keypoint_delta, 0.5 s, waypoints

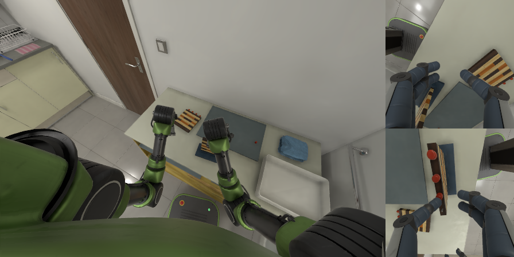R 103 612 317, -1 100 0, -35 0 -93, 28, tips 0 -23 146, 12 22 147, -12 22 147. L -122 645 413, 0 100 0, -5 0 100, 35, tips 0 27 145, 12 -25 146, -12 -25 147. Base. Camera 835, 0 84 54, 100 0 0

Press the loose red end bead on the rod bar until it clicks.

R499522498503500503499500494t500500500i500501500m500501500 L500500500500500496500500505t500500500i500500500m500500500 B500500500
